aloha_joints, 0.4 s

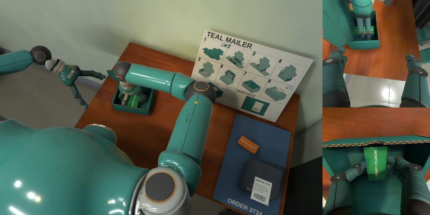R joints 93 25 -82 91 73 -80 -12, 438 49 782, 7 0 -100, -16 99 -1, 43, tips 0 -31 145, 12 29 146, -12 29 147. L joints 33 81 -28 119 114 -55 30, 381 200 865, 2 -71 -70, -100 -3 1, 126, tips 0 78 144, 12 -77 145, -12 -76 145. Torso joints 441. Base. Camera 22 -250 1644, 43 17 -89, 34 -94 -1
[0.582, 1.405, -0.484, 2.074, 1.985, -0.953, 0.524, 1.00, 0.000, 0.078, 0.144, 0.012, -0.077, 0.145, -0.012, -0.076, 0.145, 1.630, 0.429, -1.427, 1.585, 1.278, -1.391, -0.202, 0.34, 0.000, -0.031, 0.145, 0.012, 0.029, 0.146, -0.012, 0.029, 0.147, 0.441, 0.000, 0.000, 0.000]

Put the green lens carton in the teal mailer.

[0.582, 1.405, -0.484, 2.074, 1.985, -0.953, 0.524, 1.00, 0.000, 0.078, 0.144, 0.012, -0.078, 0.145, -0.012, -0.077, 0.145, 1.633, 0.430, -1.424, 1.589, 1.280, -1.395, -0.199, 0.38, 0.000, -0.034, 0.145, 0.012, 0.032, 0.146, -0.012, 0.032, 0.147, 0.441, 0.000, 0.000, 0.000]
